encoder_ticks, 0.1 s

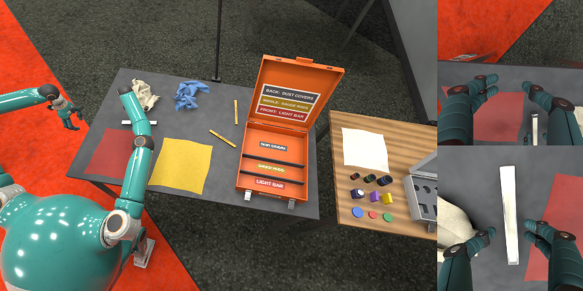R joints 126 28 -78 41 96 -94 -151, 663 -35 39, -1 0 -100, -98 -20 1, 47, tips 0 -32 145, 12 31 146, -12 32 147. L joints 152 74 -112 97 -63 81 49, 536 225 113, 0 -1 -100, 100 4 0, 39, tips 0 29 145, 12 -27 146, -12 -27 146. Torso joints 318. Base. Camera 38 -569 1124, 46 5 -89, 19 -98 5
3485,2364,1160,2509,3138,980,327,47,0,-32,145,12,31,146,-12,32,147,3773,2885,774,3156,1336,2974,2600,39,0,29,145,12,-27,146,-12,-27,146,318,0,0,2048

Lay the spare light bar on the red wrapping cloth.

3481,2365,1160,2512,3137,983,329,47,0,-33,145,12,31,146,-12,32,147,3772,2885,774,3156,1336,2974,2600,40,0,29,145,12,-28,146,-12,-28,146,318,0,0,2048
